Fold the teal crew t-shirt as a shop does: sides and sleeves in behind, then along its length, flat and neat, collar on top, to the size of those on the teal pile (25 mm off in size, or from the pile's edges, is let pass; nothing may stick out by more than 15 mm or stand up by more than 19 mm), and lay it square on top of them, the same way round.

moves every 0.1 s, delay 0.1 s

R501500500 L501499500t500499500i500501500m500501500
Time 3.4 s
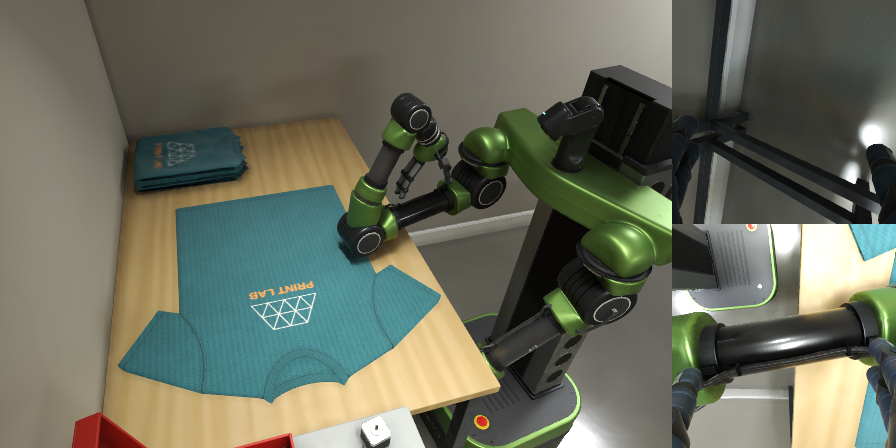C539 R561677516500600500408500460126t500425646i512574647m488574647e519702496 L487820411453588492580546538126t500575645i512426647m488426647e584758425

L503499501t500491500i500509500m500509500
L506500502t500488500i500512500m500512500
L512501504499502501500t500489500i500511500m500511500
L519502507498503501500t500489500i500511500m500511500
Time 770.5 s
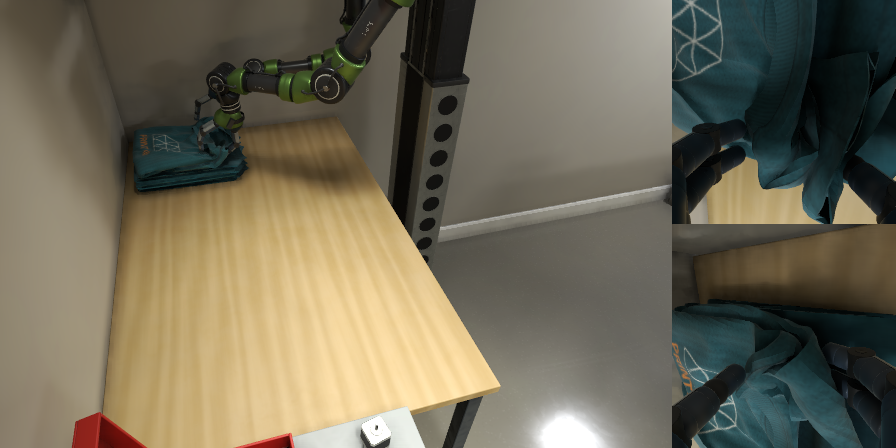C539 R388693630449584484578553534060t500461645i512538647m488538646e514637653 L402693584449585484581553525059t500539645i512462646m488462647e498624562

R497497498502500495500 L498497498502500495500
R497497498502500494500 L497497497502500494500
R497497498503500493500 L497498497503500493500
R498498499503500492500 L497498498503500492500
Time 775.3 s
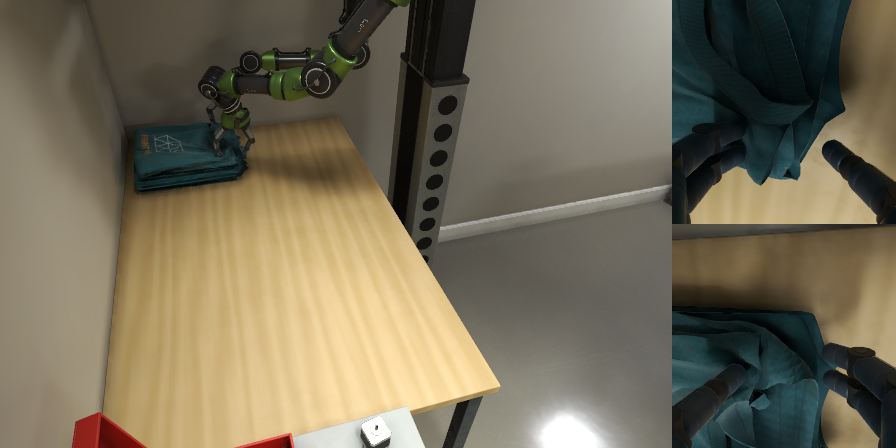C539 R401697634481598494590520538060t500461645i512538647m488538646e514637653 L416697588480598494593521529060t500539645i512462647m488462647e492621562

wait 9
L502499500
R502499500 L503499500
R504500500 L504499501
R506500501 L505500501
R508500501499501501500 L507500502
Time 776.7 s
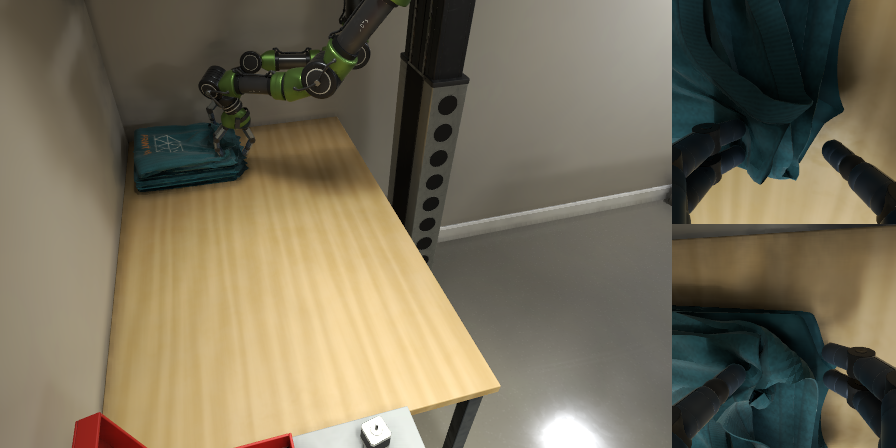C539 R402697634481598494590520538060t500461645i512538647m488538646e514637654 L416697588480598494593521529060t500539645i512462647m488462647e493622562

R509499501 L509500502500500501500
R511500502 L510500503
R511500502 L511500503
R511500502500500501500 L511499503
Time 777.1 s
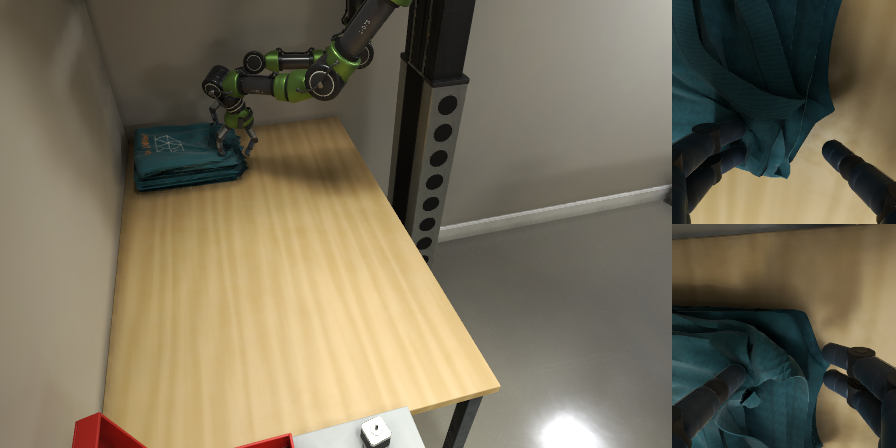C539 R404697635480598493590521537060t500461645i512538647m488538646e518637654 L419697589479598494593522529060t500539645i512462647m488462647e496623562

R511500502 L511500503
R512500502 L511500503499500501500
R512500502500500501500 L511500504
R512500502 L512500504
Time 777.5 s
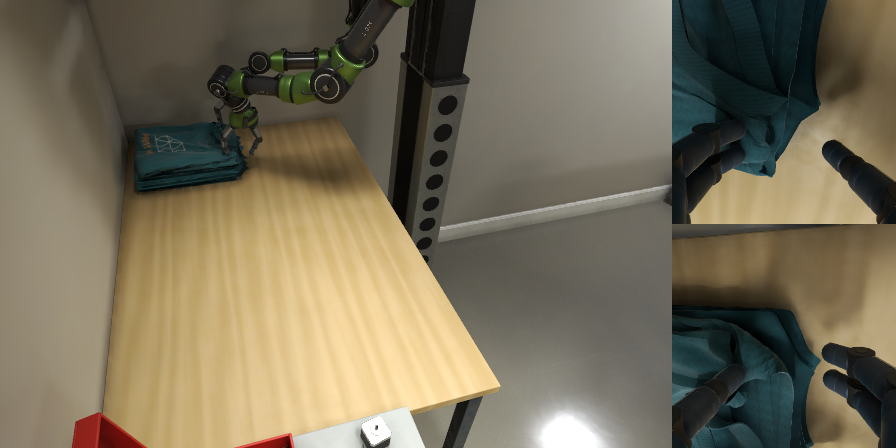C539 R408697636479598493590522537060t500461645i512538647m488538646e522636654 L422697590479597493593522529060t500539645i512462647m488462647e500626562

R511500502499500501500 L511500504500500501500
R510500502499500501500 L510500503
R510500502500500501500 L510501502500500501500
R509500501500500501500 L508500502
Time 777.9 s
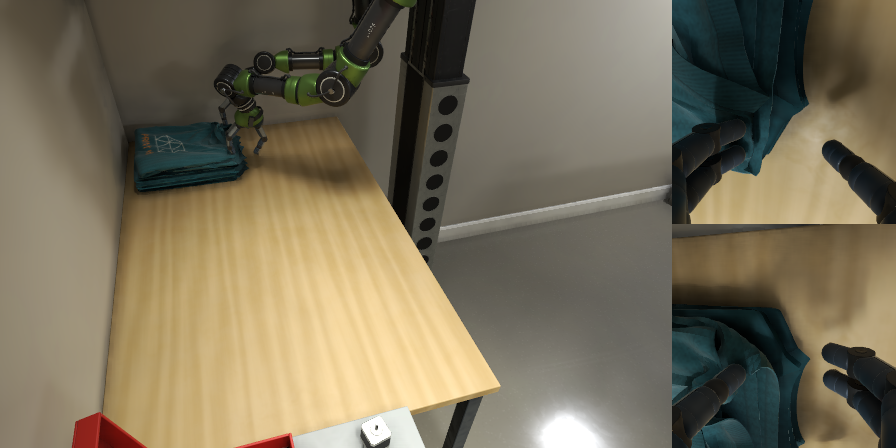C539 R411697637478597493590523537060t500461645i512538647m488538646e525636654 L426697592478597493593523529060t500539645i512462647m488462647e503627562

R507500501 L507500502
R506500500500500501500 L505500501500500501500
L504500501
R503499500
